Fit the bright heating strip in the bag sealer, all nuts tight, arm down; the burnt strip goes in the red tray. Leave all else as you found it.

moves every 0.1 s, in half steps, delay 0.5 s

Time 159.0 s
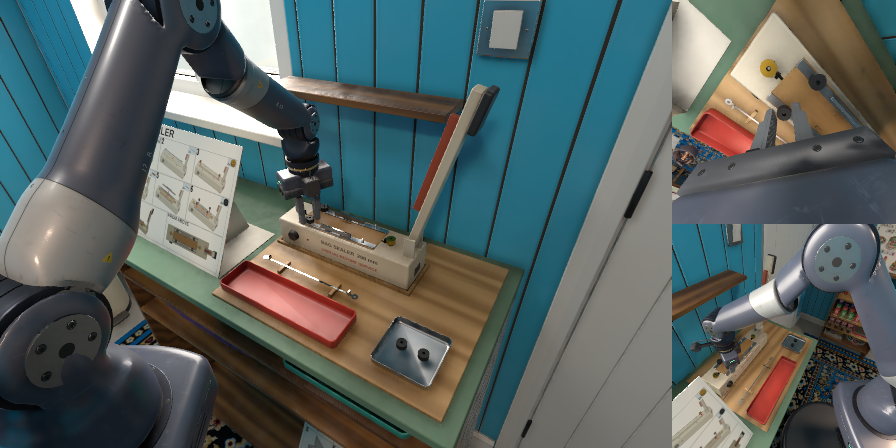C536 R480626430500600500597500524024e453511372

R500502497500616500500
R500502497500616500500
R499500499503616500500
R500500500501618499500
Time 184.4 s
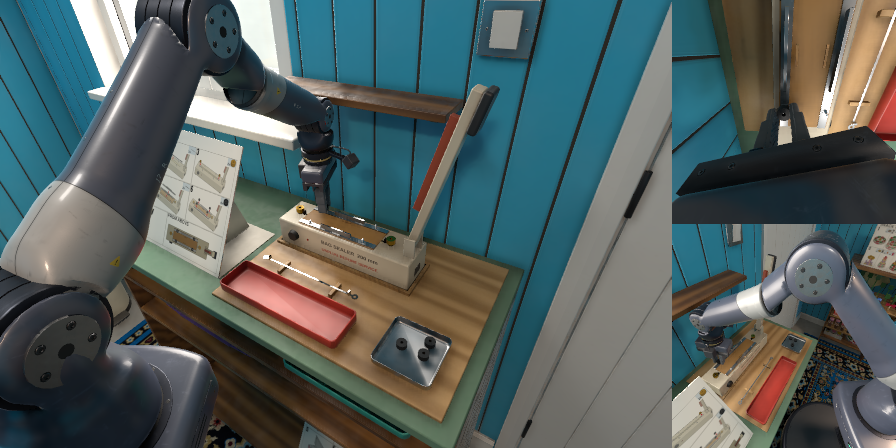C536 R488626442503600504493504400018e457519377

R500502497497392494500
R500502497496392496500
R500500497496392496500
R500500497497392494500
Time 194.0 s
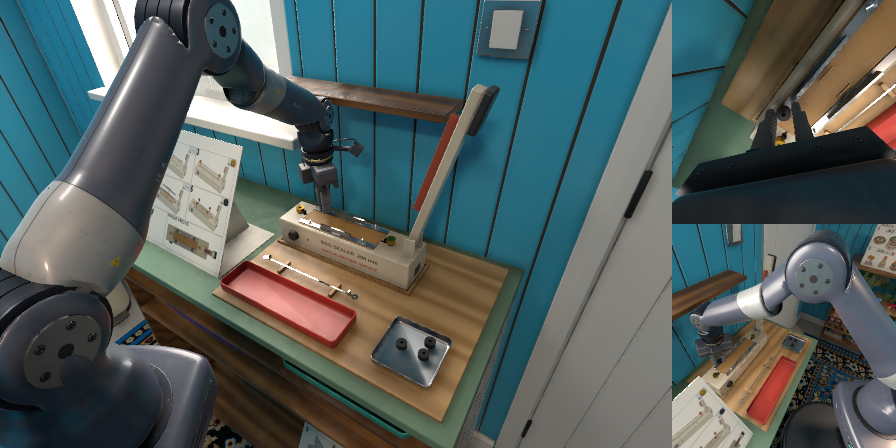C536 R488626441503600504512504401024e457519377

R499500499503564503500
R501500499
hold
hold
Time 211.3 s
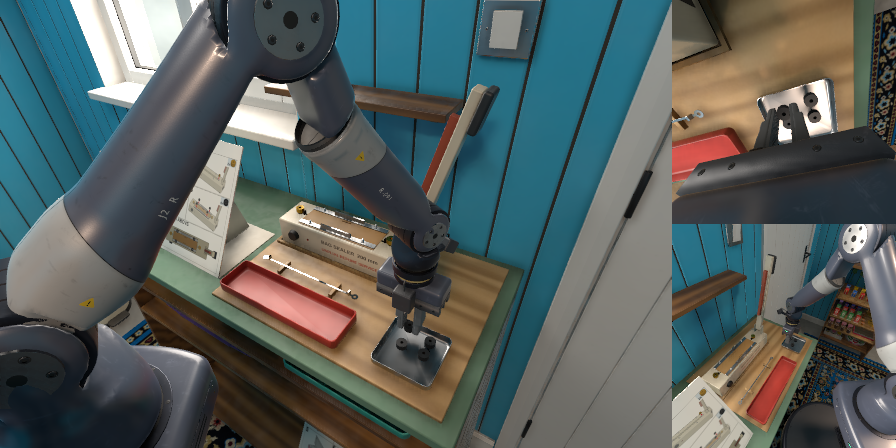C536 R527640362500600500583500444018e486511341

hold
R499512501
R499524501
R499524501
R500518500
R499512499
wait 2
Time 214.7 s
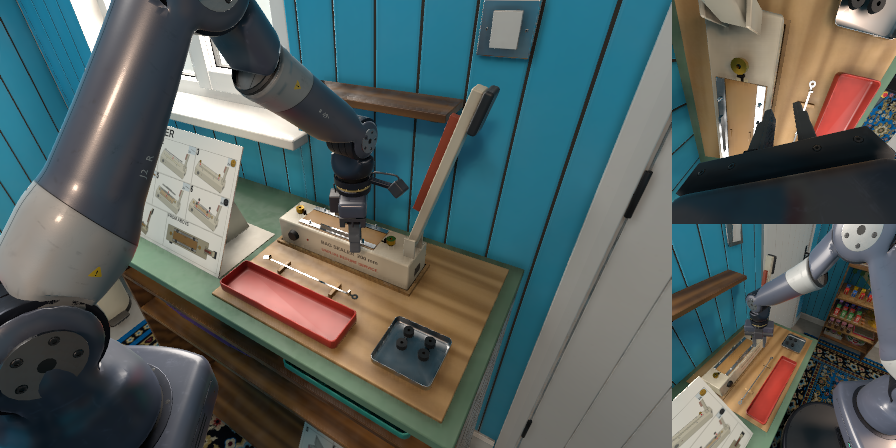C536 R502621406500600500475500403028e464504359

R496510504501506499500
hold
hold
R501502499
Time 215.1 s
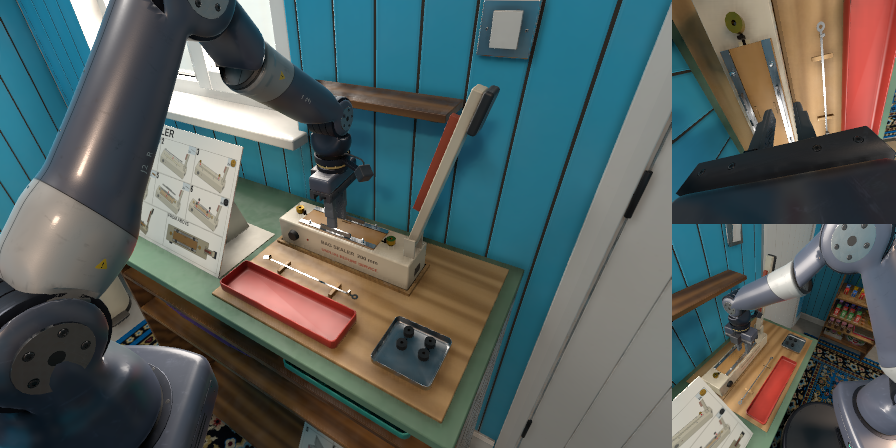C536 R495621419500600500446499416028e460508365

hold
R500502497500500500485
hold
hold
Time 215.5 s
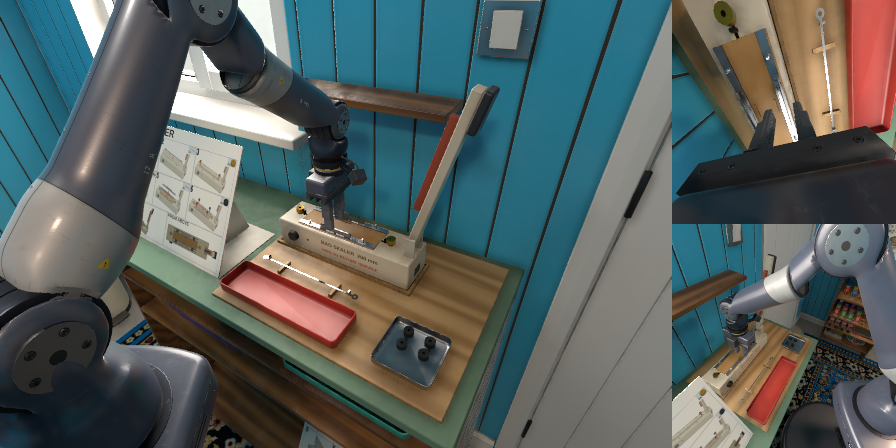C536 R495622420500600500444500417028e460508366

hold
R499502499
R499510499
R499518499
R499520499
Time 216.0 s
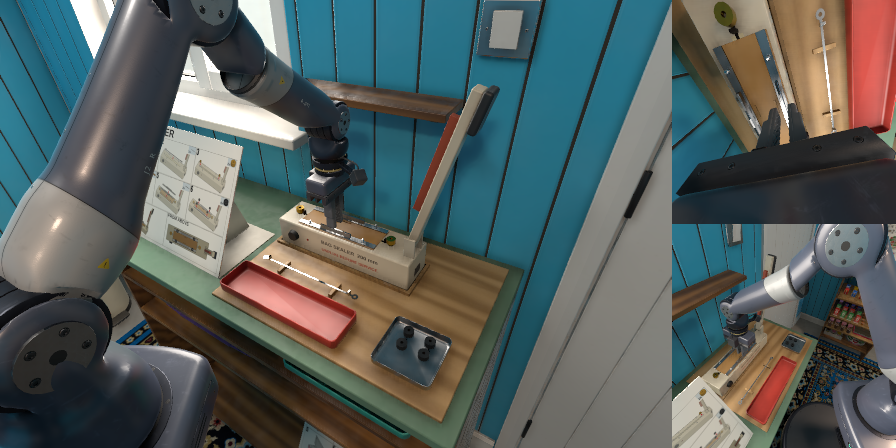C536 R495622420500600500444500417013e460508366

R499518499
R499514499
R501512499
hold
hold
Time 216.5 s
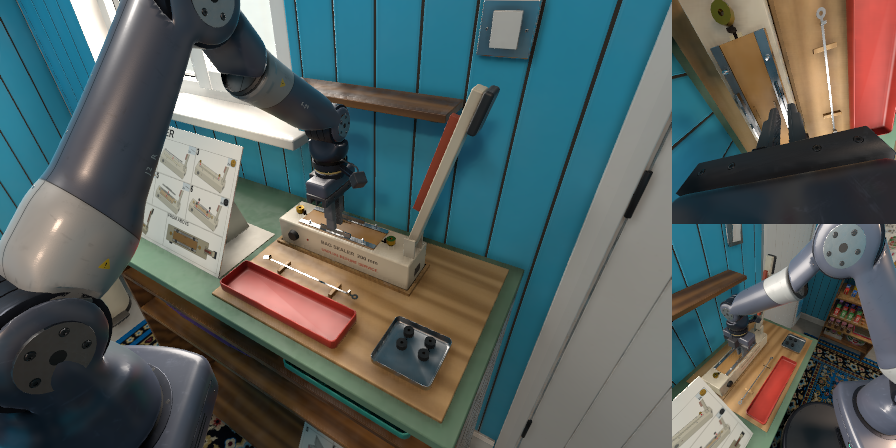C536 R495625420500600500444500417013e461510367

R499500499
hold
hold
hold
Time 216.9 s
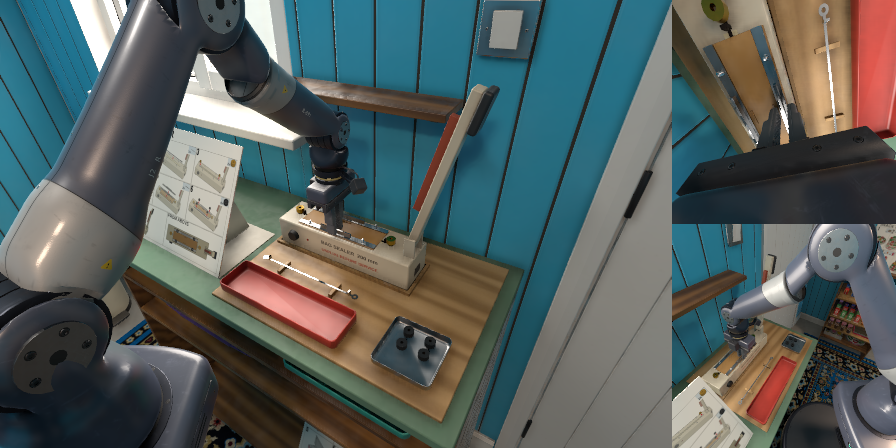C536 R495627420500600500444500417013e461511368

R500502497
hold
hold
R500500497500500500487
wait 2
R499502499
hold
R499488499
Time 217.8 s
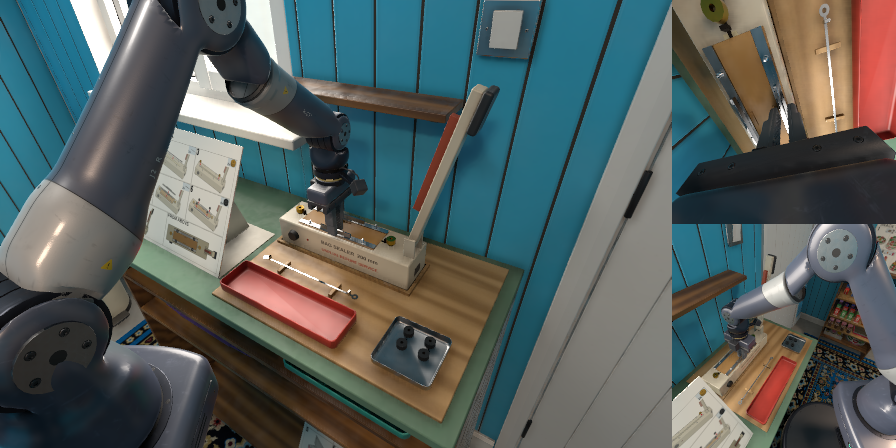C536 R495627420500600500444500417013e461511368

R499470499
R499460493
R496460484
R494480470
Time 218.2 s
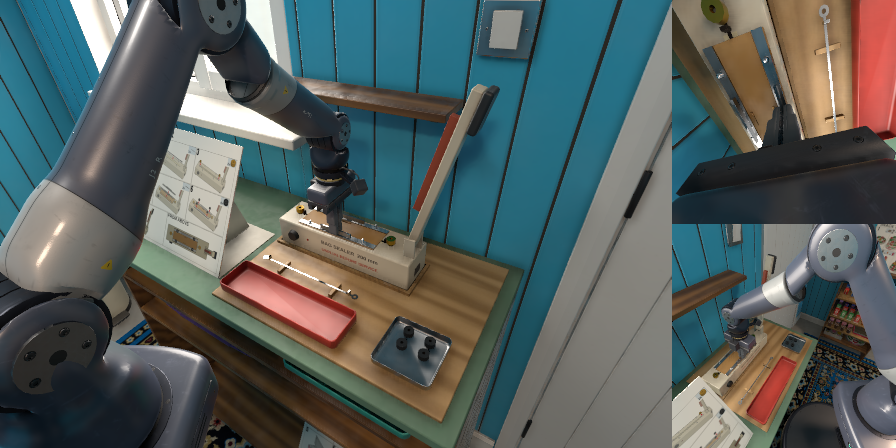C536 R495627419500600500444500417003e461511368

R492506456
R492534453
R492558459
R492576471
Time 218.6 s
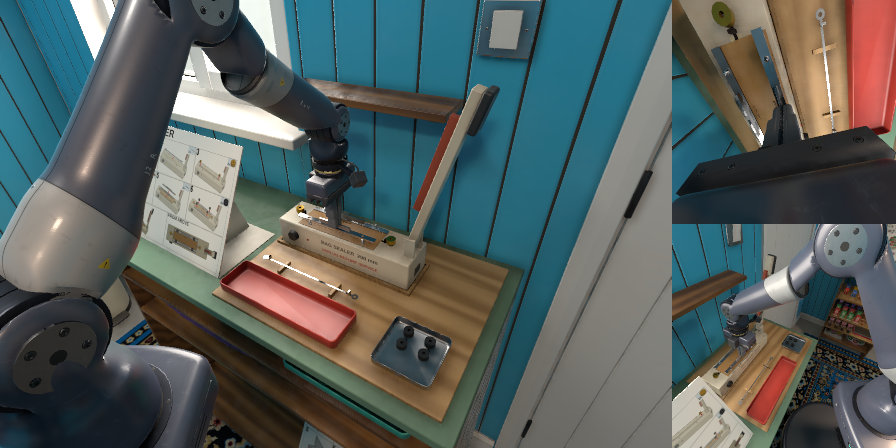C536 R494621419500600500444500417003e459506364

R496584481500498500500
R499574490
R500558494
R500534497
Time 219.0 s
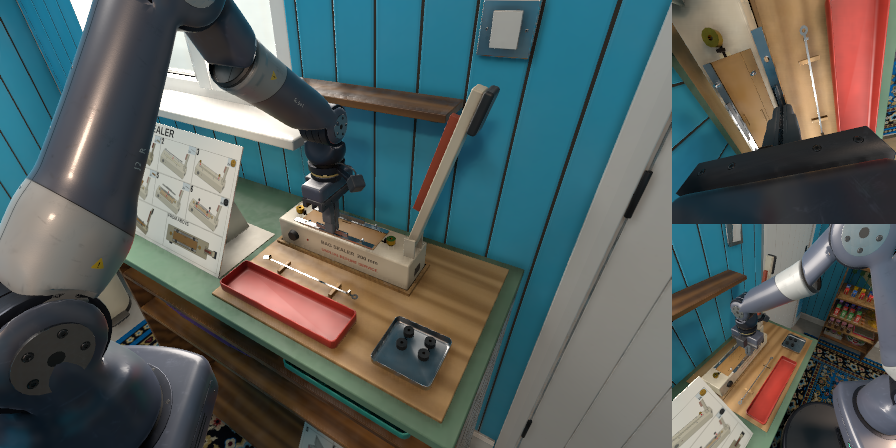C536 R493624410500600500444500417003e460505362

R499512499
hold
hold
R500508500
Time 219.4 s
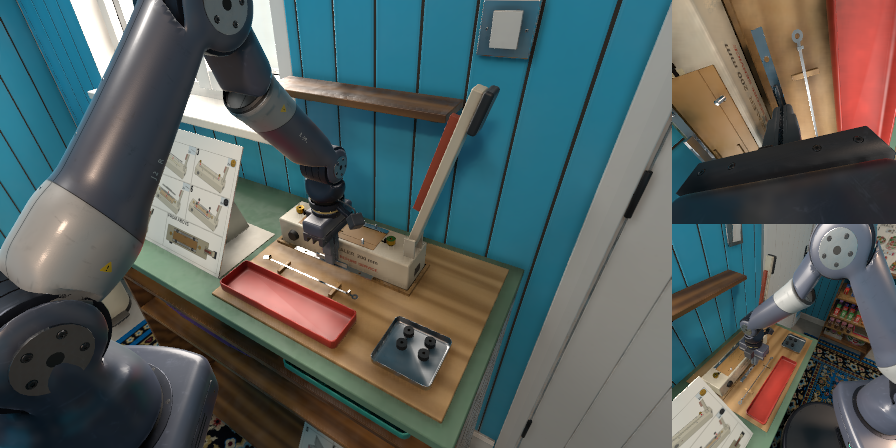C536 R492641407500600500444500417003e465514368

R500514500
R499514499
R499512499
hold
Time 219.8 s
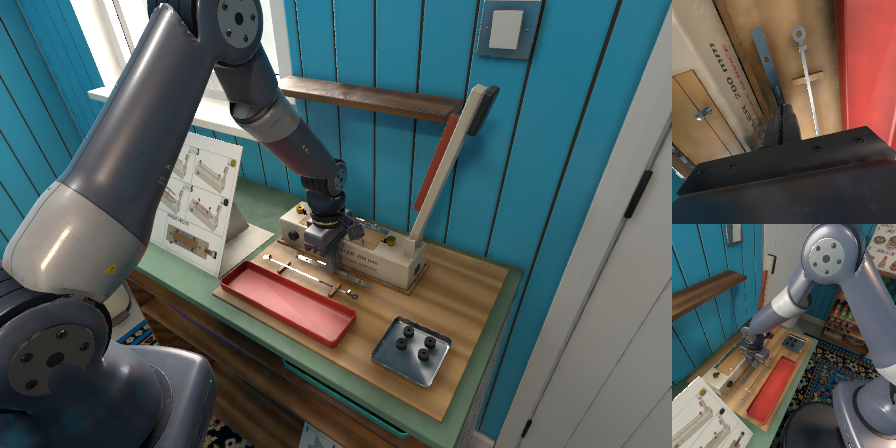C536 R492643406500600500444500417003e465514369

R500506500
hold
hold
R500502500
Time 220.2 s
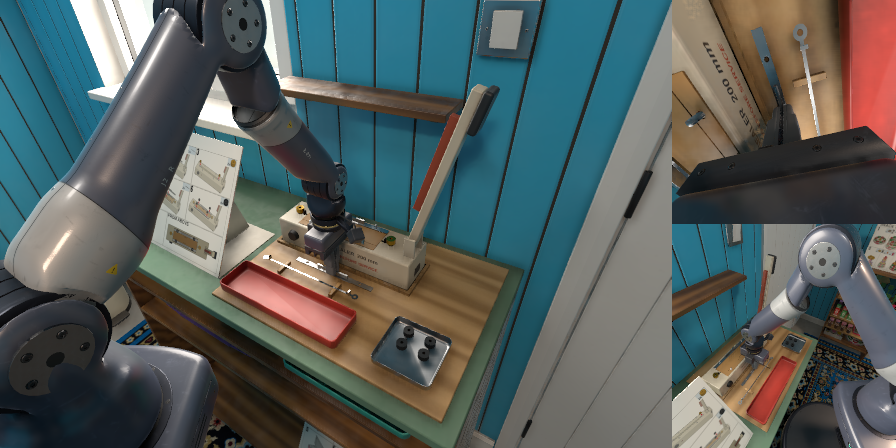C536 R492646407500600500444500417003e466516370

hold
hold
hold
R499502499500500500510
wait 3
R501498499
R501488499
R500472500
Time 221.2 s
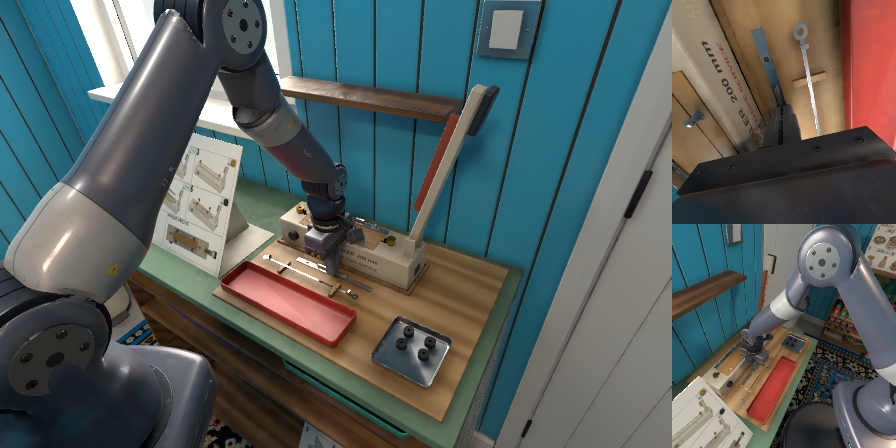C536 R492646407500600500444500417008e466516370

R499450499
R500430500
R503424506
R507430516
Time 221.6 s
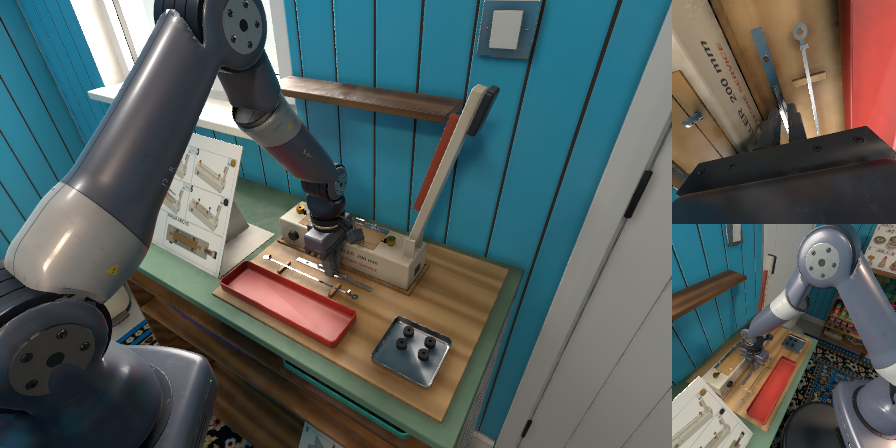C536 R492645407500600500444500417013e466515369

R512442527
R517456539
R520474547
R524488557
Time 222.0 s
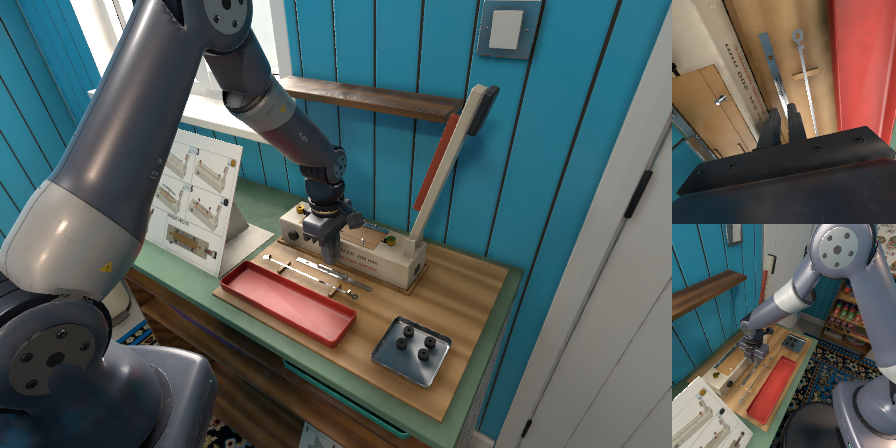C536 R492633407500600500444500417013e462507363

R529502566503500500500
R529512566504500499500
R524514555507500496500
R514510536507500496500
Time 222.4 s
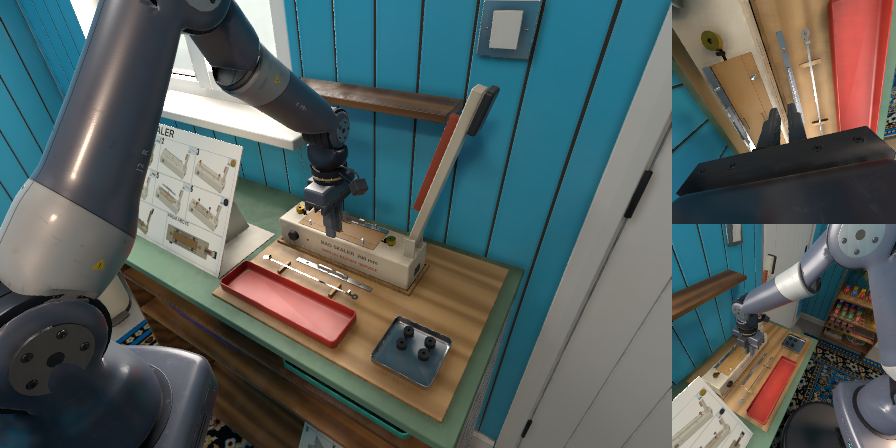C536 R495621414500600500444500417013e460506363

R507506516504500496500
hold
hold
R500500497
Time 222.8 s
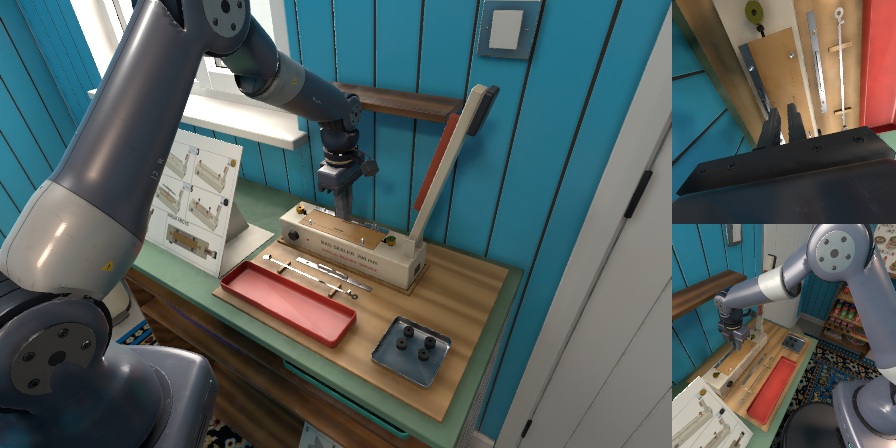C536 R501621428501600502444502417013e463514370

hold
hold
R500508497
R500516497
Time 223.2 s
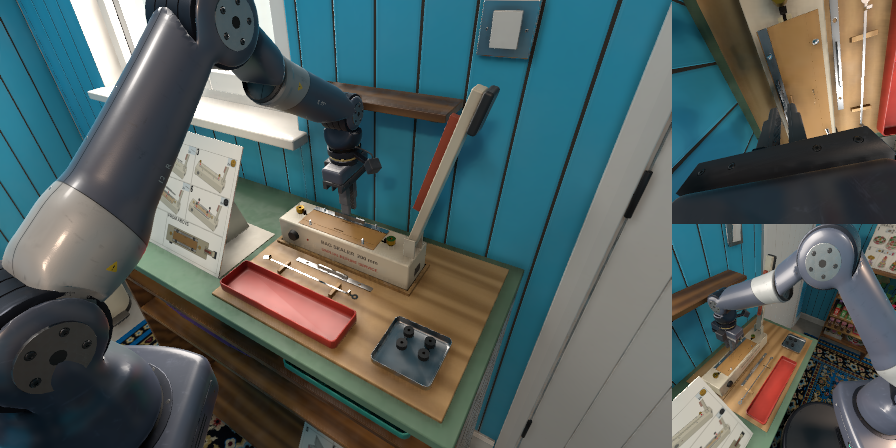C536 R503622432503600504444505417013e463516371

R499520496500502500500
R497518497
R499514499
R500512500
R501508499
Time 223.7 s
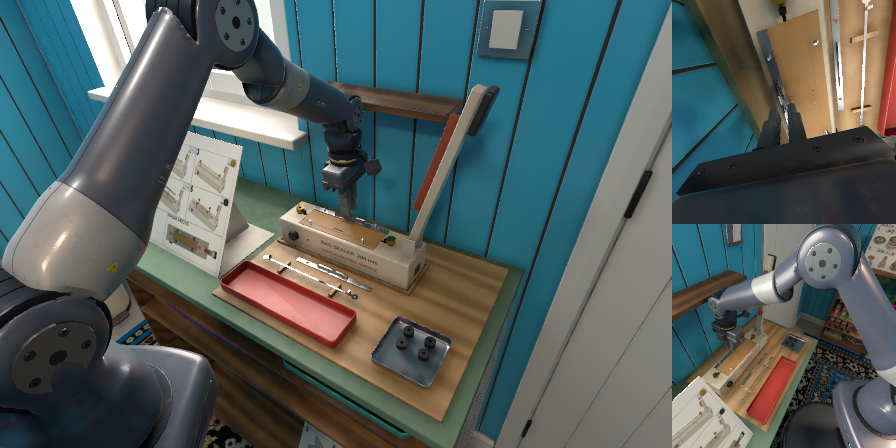C536 R503624432503600504444505417013e464516371

hold
hold
hold
R499500499500500500487
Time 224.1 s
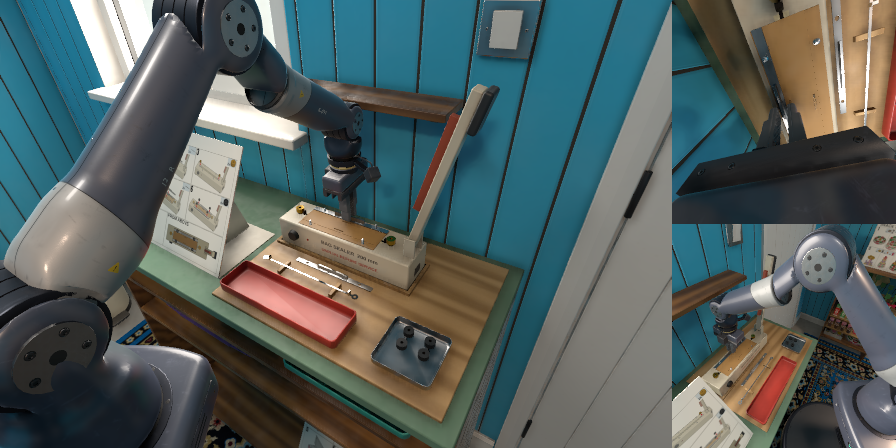C536 R503627431503600504444505418013e464518372

hold
hold
hold
R499494499
R499478499
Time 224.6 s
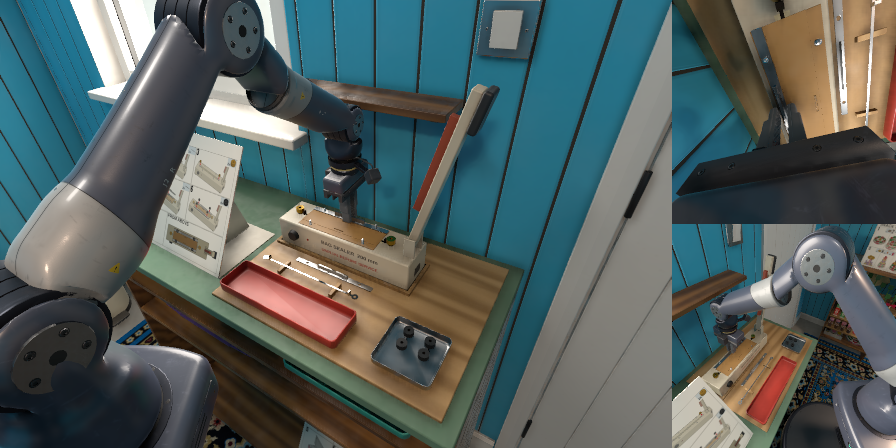C536 R503627431503600504444505418009e464518372

R499464493
R498460480499500501500
R494470459497500503500
R491490432494500505500
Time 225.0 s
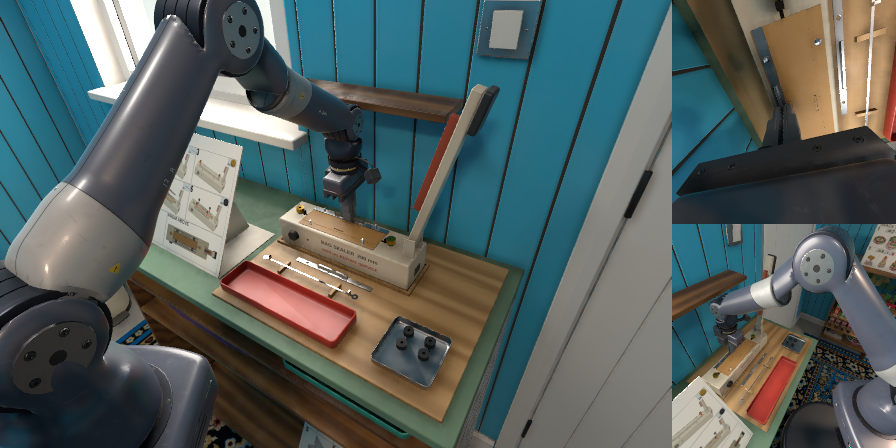C536 R503627431503600504444505418003e464518372

R489504412494500505500
R489516401
R494524399
R505526408
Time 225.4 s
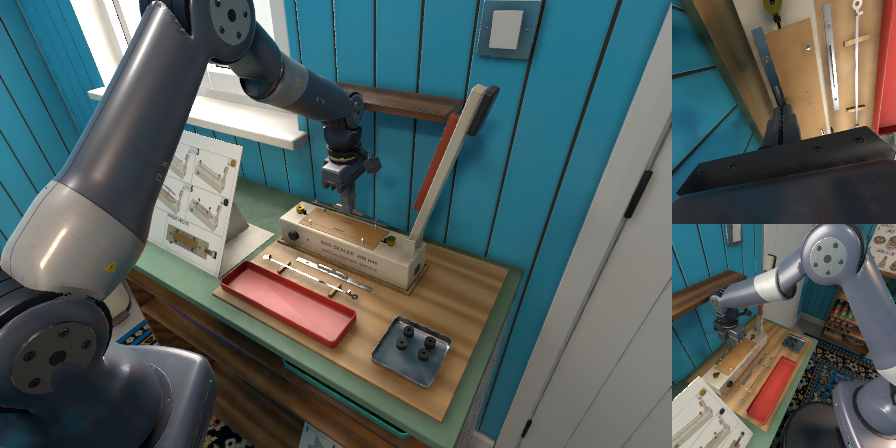C536 R502619427502600503444504417003e463512368

R518526420
R534524428
R545526434
R556526442
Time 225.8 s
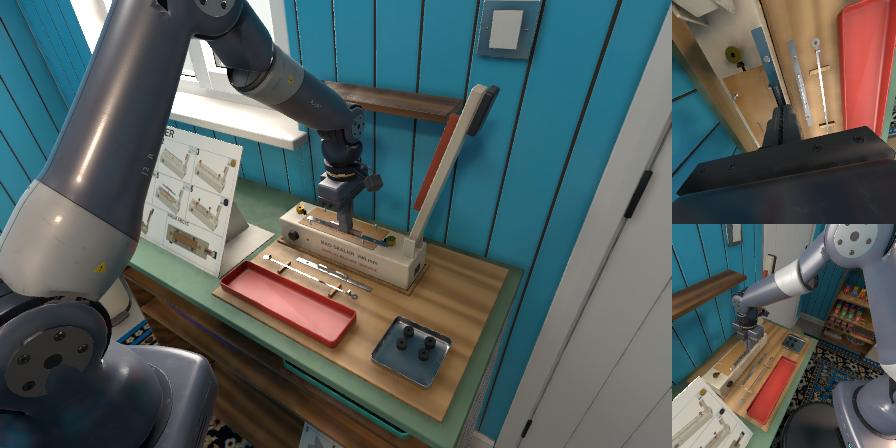C536 R500622407500600501444501417003e463504359

R570526449499500499500
R584530449
R587534452
R581540457
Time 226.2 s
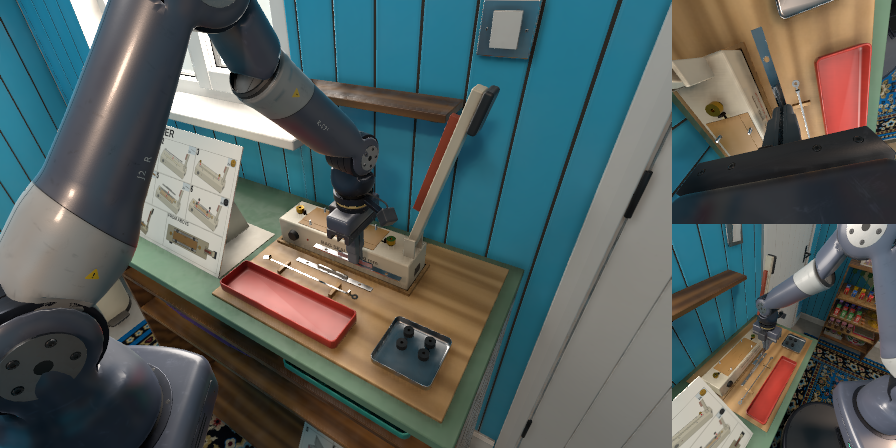C536 R507628390499600501444500417003e469504353

R563542468
R542542480
R522534491
R507518496
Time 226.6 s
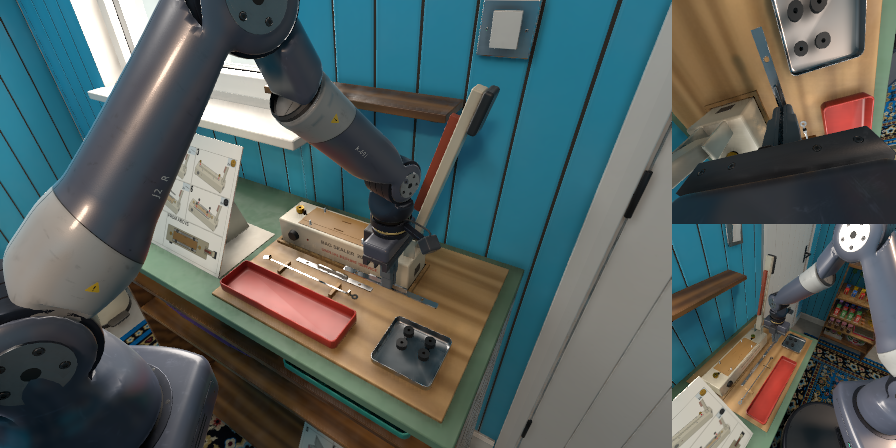C536 R525634379499600500444500417003e481510349

hold
hold
hold
hold
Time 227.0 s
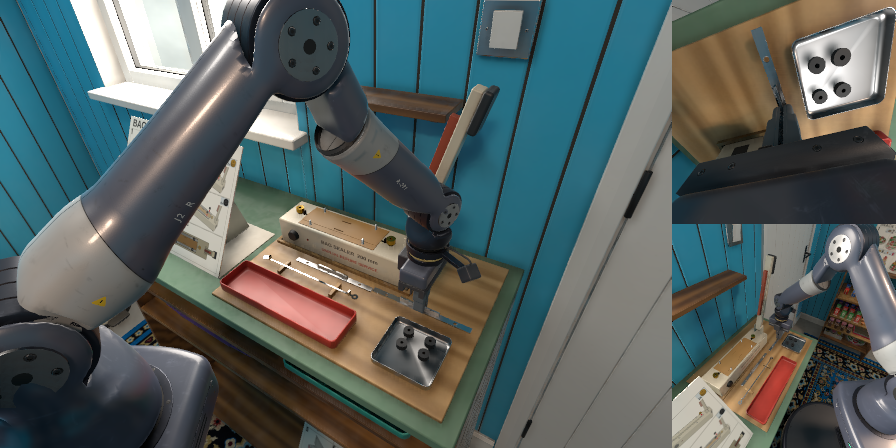C536 R535643374500600500444500417003e489519347

hold
R499500501
hold
R497500500
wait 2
R500508500
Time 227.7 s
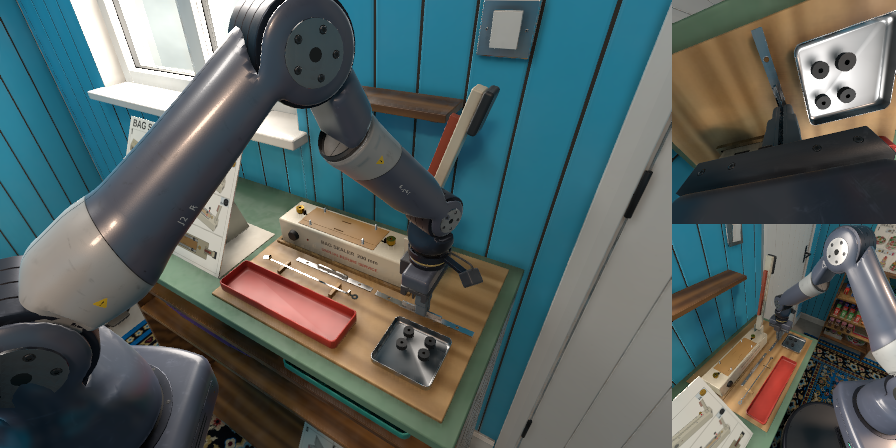C536 R535643374500600500444500417003e489519347

R500514500
R499516499
R499514499
hold
hold
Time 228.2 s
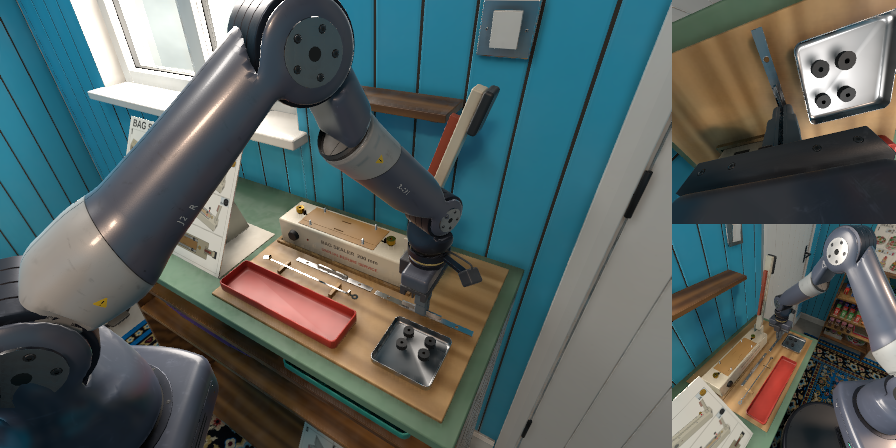C536 R535644374500600500444500417003e490519348

R499500499
hold
hold
hold
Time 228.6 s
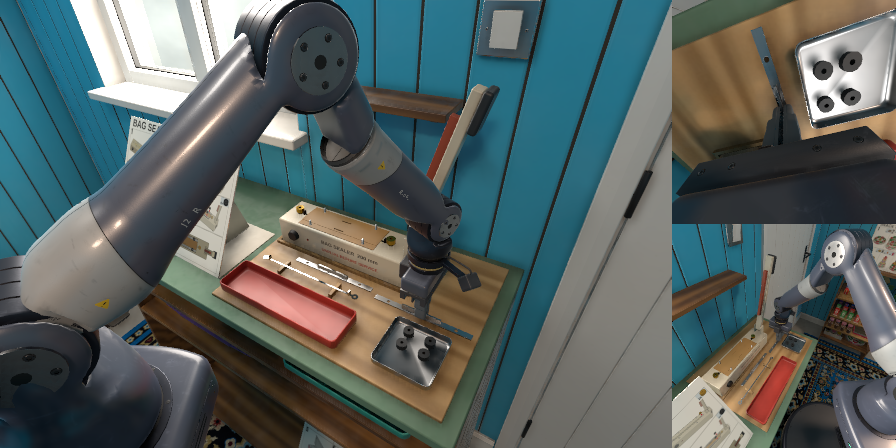C536 R535646374500600500444500417003e490521348

R500502500500500500510
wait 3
R497496500
R497488500
R491480503
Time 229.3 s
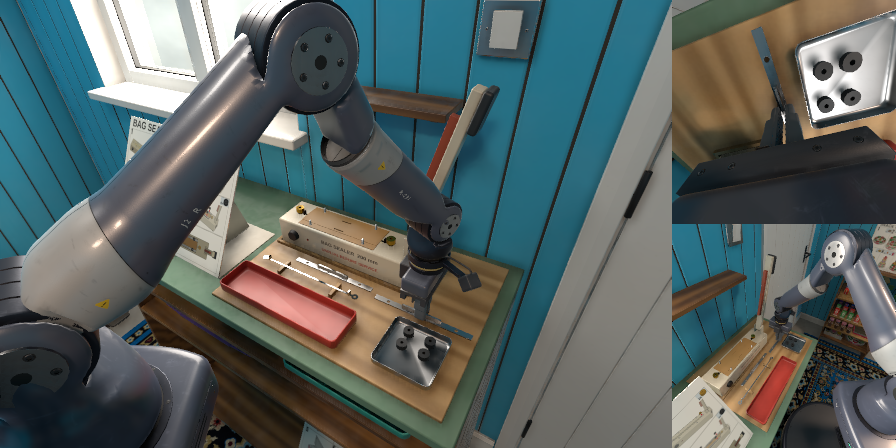C536 R535646374500600500444500417013e490521348

R477474511
R454470521
R428468534
R412468544
R406470549
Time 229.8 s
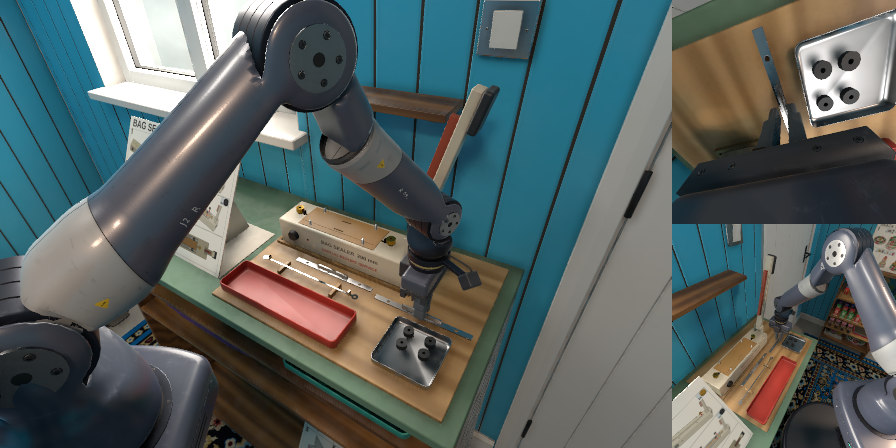C536 R535644374500600500444500417013e489519348

R411474551
R420474555
R436476560
R452476566
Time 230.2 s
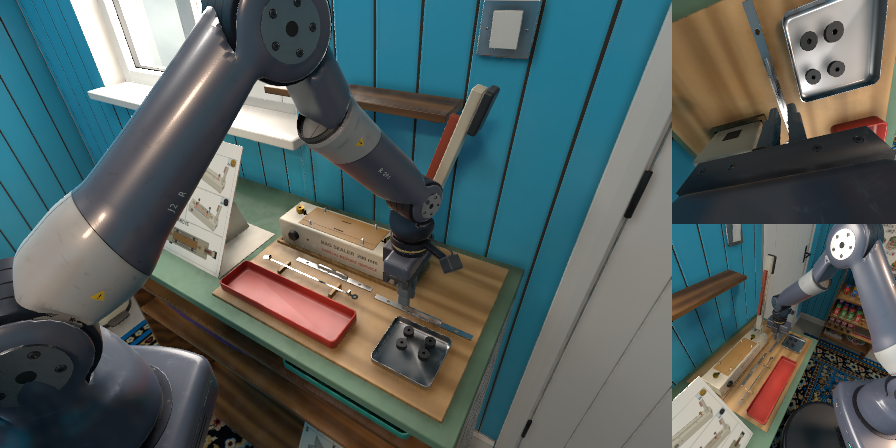C536 R523637380500600500444500417013e479510351

R468476574
R482478580
R493482583
R498484586
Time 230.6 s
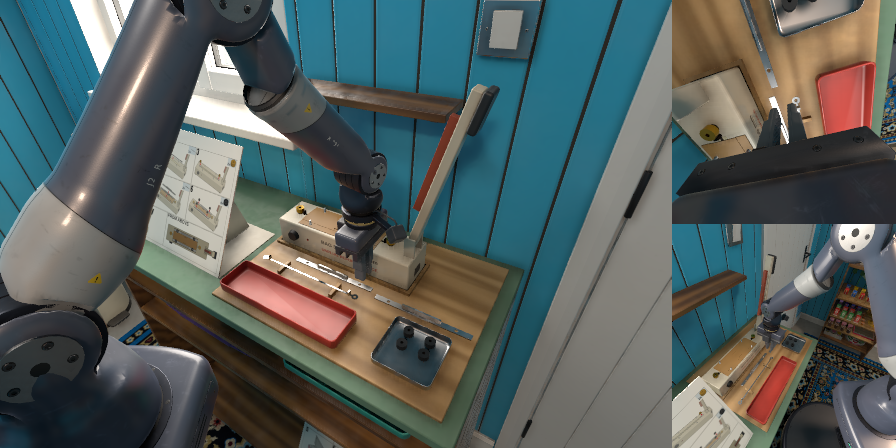C536 R505631393500600500444500417013e468505356

R500490576
R501500557
R502506534
R501506513
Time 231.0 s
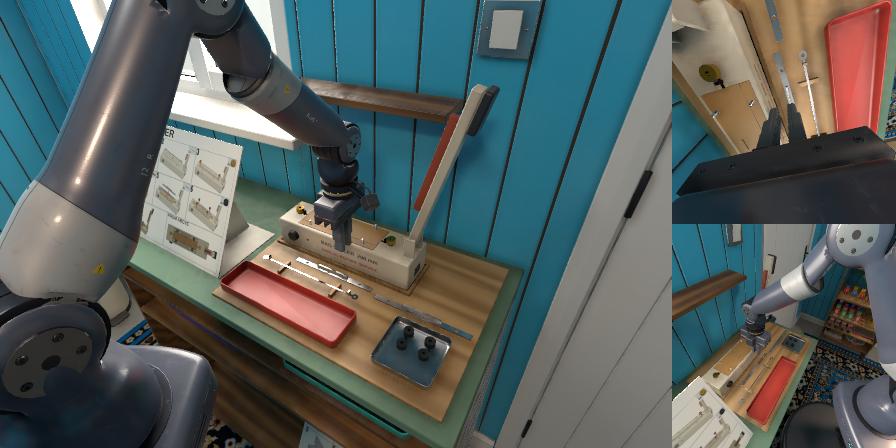C536 R498625410500600500444500417013e463507363

hold
hold
hold
hold
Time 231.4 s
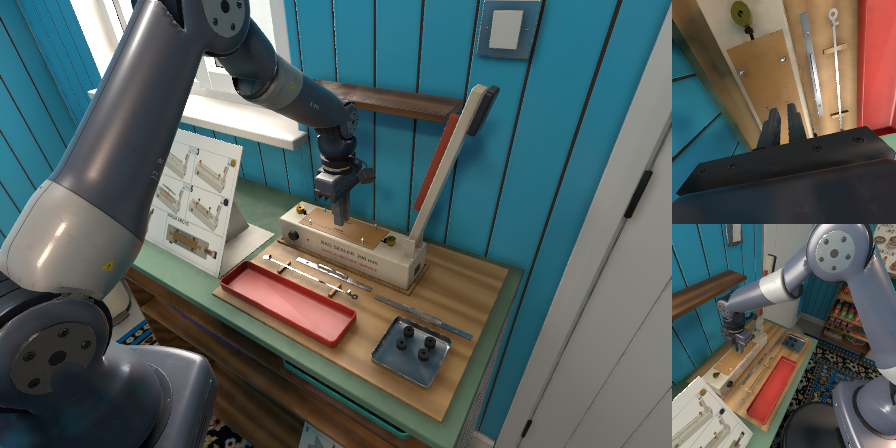C536 R498624425500600500444500417013e462513369

hold
R502502496
hold
R500500497
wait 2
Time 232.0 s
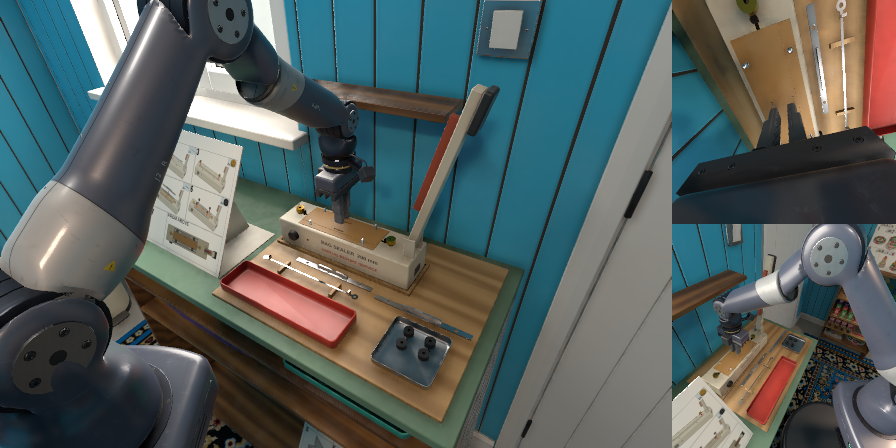C536 R499624426500600500444500417013e463514370

R499502499500498500528
hold
hold
hold
hold
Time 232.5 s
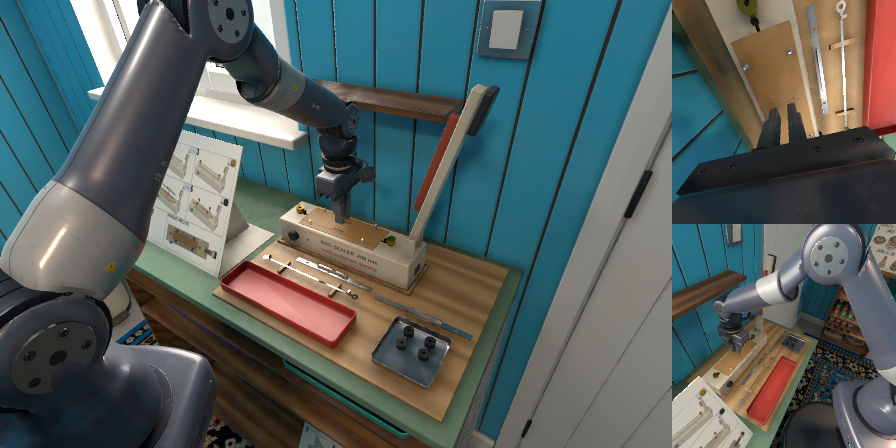C536 R499624425500600500444500417013e463513369

hold
R499504499
R499510499
R499516499
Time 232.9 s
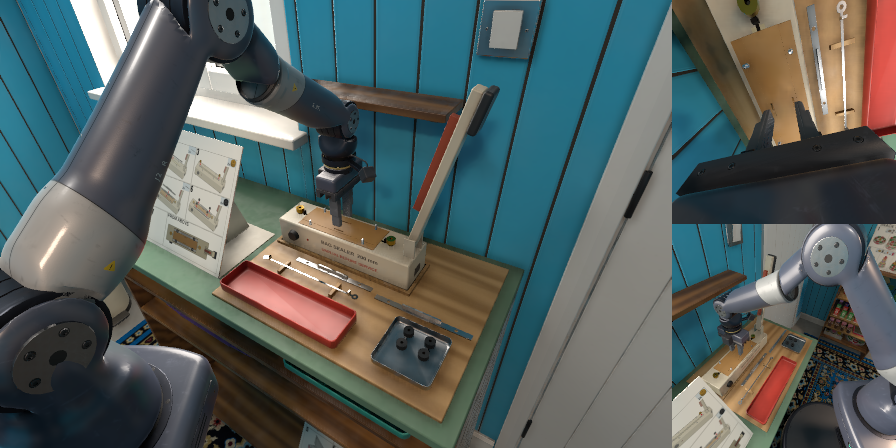C536 R499624425500600500444500417041e463513369

R499518499
R499516499
R500512500
R500510500
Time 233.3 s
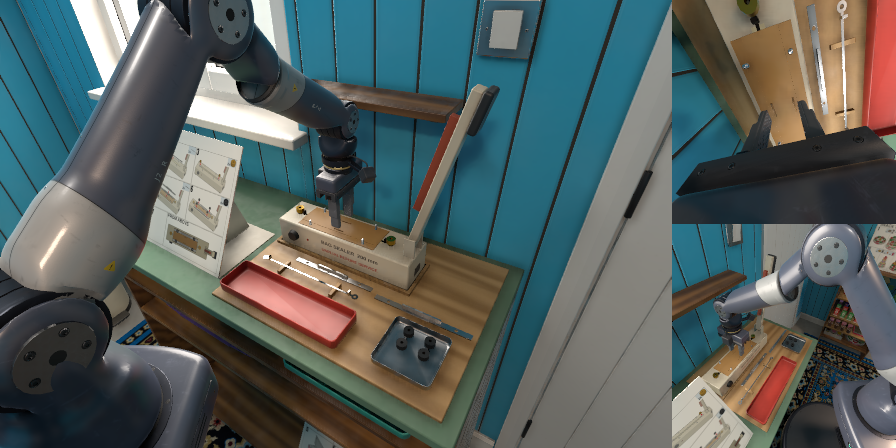C536 R499625425500600500444500417041e463514370

hold
hold
hold
R499504499
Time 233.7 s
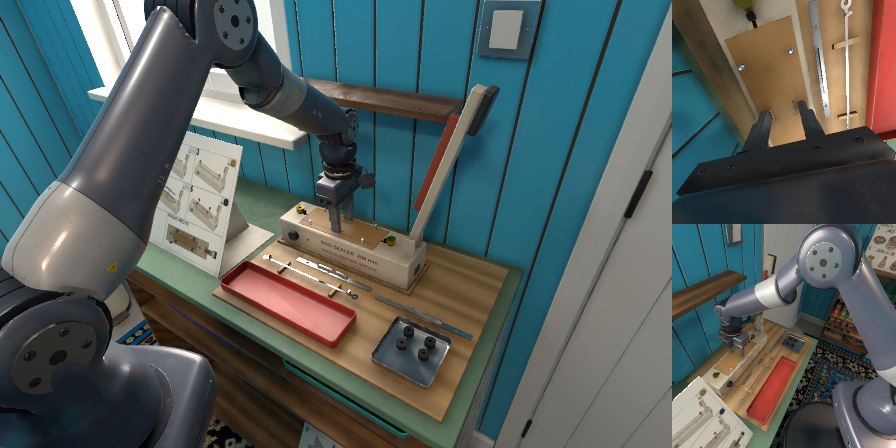C536 R499628426500600500444500417041e463516371

R499506499
R499502499
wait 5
R500502497500500500485
hold
hold
hold
R499500499
R499488499
